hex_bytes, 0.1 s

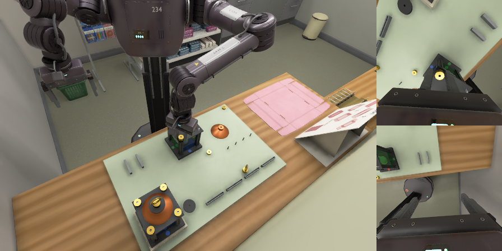R -350 475 484, 0 100 0, -86 0 -51, 110. L 8 657 462, 0 100 0, -90 0 45, 30. Base. Camera 818, 4 78 62, 100 -6 0

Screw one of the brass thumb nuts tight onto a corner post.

8008008008008008000008087FD8068037FE56EBA3800800800
